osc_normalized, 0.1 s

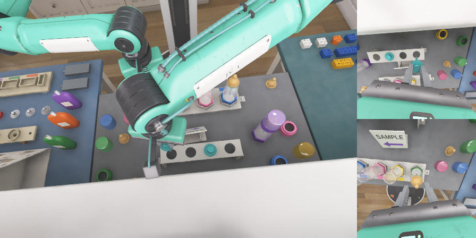R 448 -126 171, -1 0 -100, 25 -97 0, 43. L 651 -86 207, 1 -1 -100, -26 -97 0, 19. Base. Camera 792 -22 672, -39 -5 -92, 9 99 -9

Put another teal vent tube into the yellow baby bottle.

[0.017, -0.079, 0.068, 0.001, -0.001, -0.094, 0.22, -0.122, 0.030, 0.082, 0.000, 0.000, 0.000, 0.73, 0.000, 0.000, 0.000]
